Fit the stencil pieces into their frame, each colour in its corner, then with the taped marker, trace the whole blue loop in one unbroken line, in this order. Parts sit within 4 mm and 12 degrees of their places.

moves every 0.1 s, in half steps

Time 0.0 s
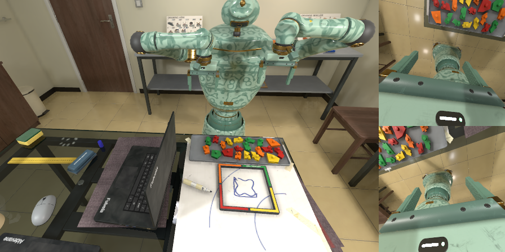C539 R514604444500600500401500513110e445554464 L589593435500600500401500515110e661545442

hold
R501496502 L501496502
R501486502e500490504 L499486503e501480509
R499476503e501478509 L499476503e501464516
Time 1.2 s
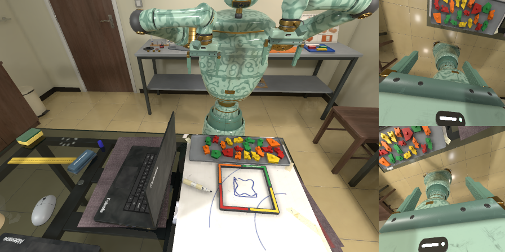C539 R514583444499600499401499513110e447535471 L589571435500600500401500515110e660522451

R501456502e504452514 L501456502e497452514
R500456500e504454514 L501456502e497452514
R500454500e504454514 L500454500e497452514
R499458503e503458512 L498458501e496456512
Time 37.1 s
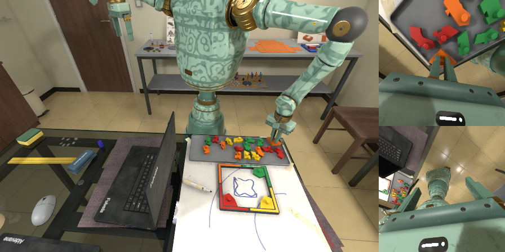C539 R428550466499600500434499575110e403498534 L598652409500600500439500579011e611528395

L443436465500542500500
L415458447500566500500
L399484435500582500500
L392498432500590500500
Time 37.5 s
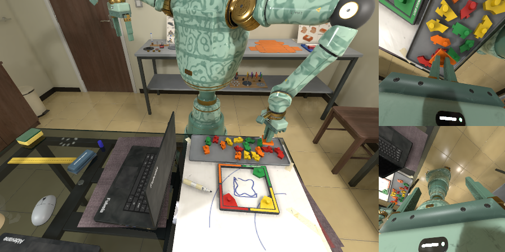C539 R428550466499600500434499575110e403498534 L582644399500600500479500598011e609522394

L396498435500592500500
L397498437500596500500
L398498438500594500500
L393498434500594500500
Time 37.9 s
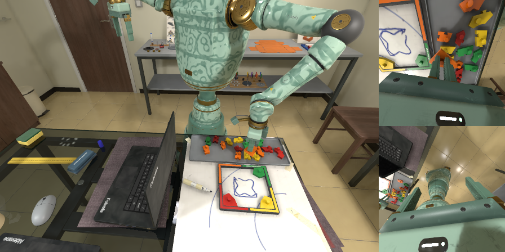C539 R428550466499600500434499575110e403498534 L560644385500600500546499589011e604532389

L394502431498592501500
L400518437498582501500
L415534447498568501500e437566478
L449542468498540501500e448548485
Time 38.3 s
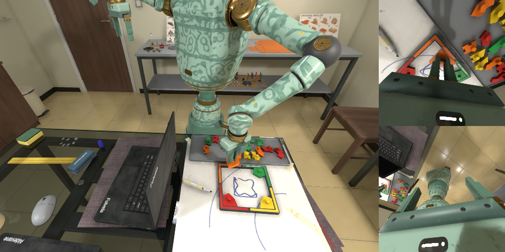C539 R428550466499600500434499575110e403498534 L539648371500600501588499547011e593546384

L481540488
L500528500
L503514501
hold
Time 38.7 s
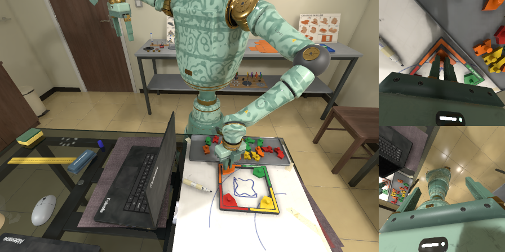C539 R428550466499600500434499575110e403498534 L537654370499600500591500542011e589550383

hold
hold
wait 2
L500502504499502498500
L500504504
